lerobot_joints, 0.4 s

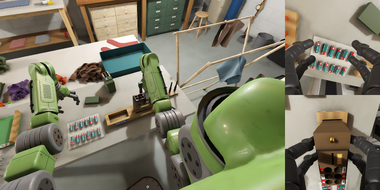R joints 19 -3 68 43 123 147 -68, 502 -333 968, -6 7 -100, -98 18 7, 47, tips 18 -31 146, 18 32 146, -18 32 146, -18 -31 146. L joints -11 58 -2 47 134 128 -119, 682 83 990, 1 0 -100, 11 -99 0, 71, tips 18 44 147, 18 -43 146, -18 -43 146, -18 44 146. Torso joints 780. Base. Camera 99 -42 1620, 52 -34 -79, -54 -84 0
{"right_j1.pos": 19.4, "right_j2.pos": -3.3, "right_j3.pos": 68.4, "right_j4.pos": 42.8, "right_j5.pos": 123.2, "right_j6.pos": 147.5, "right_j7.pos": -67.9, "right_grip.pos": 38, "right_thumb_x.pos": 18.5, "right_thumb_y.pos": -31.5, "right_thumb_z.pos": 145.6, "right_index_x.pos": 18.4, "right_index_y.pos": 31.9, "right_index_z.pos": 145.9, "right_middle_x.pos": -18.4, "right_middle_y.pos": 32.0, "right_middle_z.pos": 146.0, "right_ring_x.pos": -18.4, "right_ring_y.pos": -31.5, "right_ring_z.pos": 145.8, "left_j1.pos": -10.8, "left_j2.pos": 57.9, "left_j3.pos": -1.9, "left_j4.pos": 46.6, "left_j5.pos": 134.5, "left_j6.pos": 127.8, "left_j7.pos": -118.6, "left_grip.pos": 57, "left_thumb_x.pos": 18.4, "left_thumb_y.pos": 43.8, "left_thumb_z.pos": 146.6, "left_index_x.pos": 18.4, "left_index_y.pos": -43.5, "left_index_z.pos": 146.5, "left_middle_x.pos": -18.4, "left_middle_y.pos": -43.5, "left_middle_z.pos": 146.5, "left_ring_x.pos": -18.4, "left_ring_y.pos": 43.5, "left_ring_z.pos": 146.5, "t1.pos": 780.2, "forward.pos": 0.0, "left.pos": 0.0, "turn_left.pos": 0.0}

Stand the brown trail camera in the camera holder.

{"right_j1.pos": 18.8, "right_j2.pos": -7.6, "right_j3.pos": 66.9, "right_j4.pos": 50.3, "right_j5.pos": 125.6, "right_j6.pos": 143.3, "right_j7.pos": -63.9, "right_grip.pos": 26, "right_thumb_x.pos": 18.4, "right_thumb_y.pos": -4.6, "right_thumb_z.pos": 136.6, "right_index_x.pos": 18.4, "right_index_y.pos": -6.8, "right_index_z.pos": 130.2, "right_middle_x.pos": -18.4, "right_middle_y.pos": -7.6, "right_middle_z.pos": 129.6, "right_ring_x.pos": -18.4, "right_ring_y.pos": 6.9, "right_ring_z.pos": 129.6, "left_j1.pos": -10.7, "left_j2.pos": 57.9, "left_j3.pos": -1.9, "left_j4.pos": 46.5, "left_j5.pos": 134.5, "left_j6.pos": 127.7, "left_j7.pos": -118.6, "left_grip.pos": 57, "left_thumb_x.pos": 18.4, "left_thumb_y.pos": 44.4, "left_thumb_z.pos": 146.6, "left_index_x.pos": 18.4, "left_index_y.pos": -43.6, "left_index_z.pos": 146.5, "left_middle_x.pos": -18.4, "left_middle_y.pos": -43.6, "left_middle_z.pos": 146.5, "left_ring_x.pos": -18.4, "left_ring_y.pos": 43.6, "left_ring_z.pos": 146.5, "t1.pos": 780.3, "forward.pos": 0.0, "left.pos": 0.0, "turn_left.pos": 0.0}
